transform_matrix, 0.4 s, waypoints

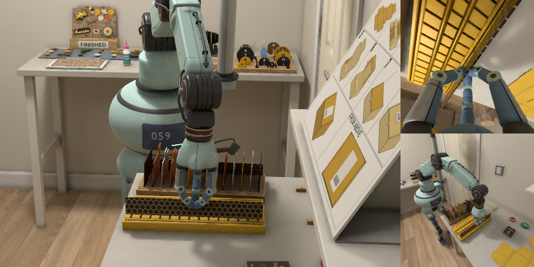R 640 2 73, -1 -5 -100, 98 -22 0, 0, tips 0 -9 147, 6 4 145, -5 4 146. Base. Camera 1928 -191 689, -93 15 -33, 15 99 1
matrix: 0.215 0.977 -0.008 0.640 0.975 -0.215 -0.053 0.002 -0.054 0.003 -0.999 0.073; gripper: 0.000; thumb: 0.000 -0.009 0.147; index: 0.006 0.004 0.145; middle: -0.005 0.004 0.146
base: 0.000 0.000 0.000

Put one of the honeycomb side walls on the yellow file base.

matrix: 0.215 0.976 -0.023 0.640 0.975 -0.215 -0.046 0.002 -0.050 -0.012 -0.999 0.069; gripper: 0.009; thumb: 0.000 0.008 0.137; index: -0.012 -0.007 0.132; middle: 0.013 -0.008 0.131
